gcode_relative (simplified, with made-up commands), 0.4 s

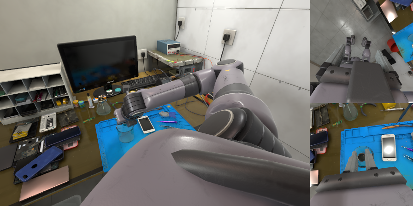R 419 -469 872, 54 -36 -76, -57 -82 -2, 24. L 403 -2 1119, 0 0 -100, 0 -100 0, 94. Camera 96 -81 1279, 35 -76 -55, -91 -42 0

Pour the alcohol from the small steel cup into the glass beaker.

T1 G91 G1 X0.1 Y-0.3 Z-14.3 A0.9 B0.7 C-0.5 S21.1
